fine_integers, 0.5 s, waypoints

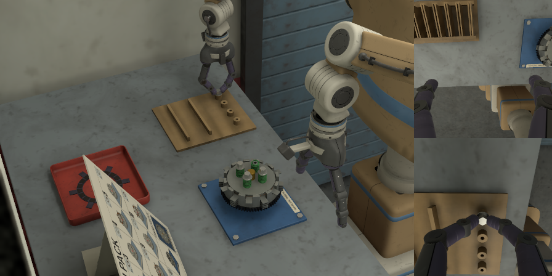R 274 -468 39, 0 0 -100, -100 3 0, 8, tips 0 -13 146, 0 12 146. L 346 170 249, 0 0 -100, 0 -100 0, 126, tips 0 75 146, 0 -74 147. Base. Camera 859 921 1128, -28 -71 -64, -92 39 -3
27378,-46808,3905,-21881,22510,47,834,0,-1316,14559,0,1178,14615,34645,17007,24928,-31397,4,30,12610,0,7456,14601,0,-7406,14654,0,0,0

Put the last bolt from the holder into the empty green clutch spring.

27377,-46781,6245,-21893,22486,34,0,0,147,13888,0,-1160,13458,34661,16991,24930,-31396,2,28,12610,0,7457,14601,0,-7407,14654,1,-1,1
